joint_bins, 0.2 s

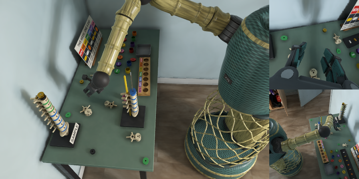R joints 118 26 40 92 -99 -71 120, 887 -280 144, 31 -52 -80, -84 -53 2, 58. Torso joints 567. Base. Camera 800 554 1063, -13 -63 -77, -96 28 -7

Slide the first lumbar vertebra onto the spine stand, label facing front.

112 112 131 103 132 125 133 131 129 128 128 128
